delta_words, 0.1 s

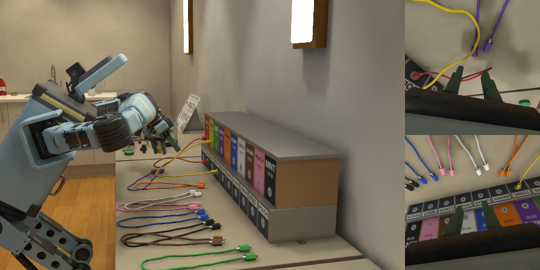R -102 335 1522, 56 82 13, -21 0 98, 38. L -210 445 1927, 14 94 31, -92 0 40, 38. Base. Camera 557, 0 19 98, 100 1 0

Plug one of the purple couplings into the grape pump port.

R right 0 L left 5 down 1 near 1 tipaway 1 B500500500
